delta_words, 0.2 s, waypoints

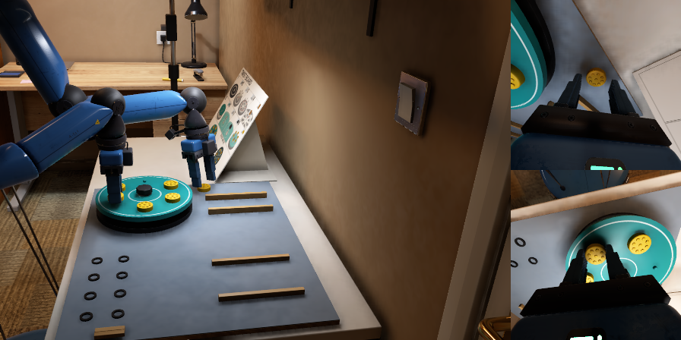R -317 524 1058, 0 100 1, -19 -1 98, 36. L -123 565 1252, 14 98 -10, 56 0 83, 51. Base. Camera 1388, 2 39 92, 100 -4 0

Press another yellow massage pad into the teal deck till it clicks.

R right 1 down 6 tipaway 0 close 10 L down 5 tipaway 0 B500500500
